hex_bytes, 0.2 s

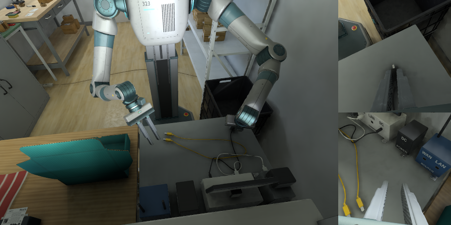R -100 656 419, 43 76 -48, -75 0 -66, 28. L 326 772 563, 9 90 43, 98 0 -22, 11. Base. Camera 788, -4 74 67, 100 5 0

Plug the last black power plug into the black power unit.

7EF7F58018127FC7EAC778497F07438107EC7E9FFA800800800
